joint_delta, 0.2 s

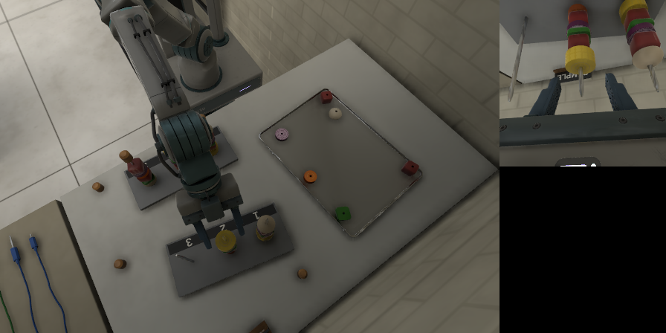R joints 53 31 50 80 -29 43 8, 696 -217 159, 60 -10 -80, 16 99 -1, 60. Torso joints 352. Base. Camera 804 -213 712, -35 20 -92, 51 86 -1

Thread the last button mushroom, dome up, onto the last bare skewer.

R497468513477524547498500
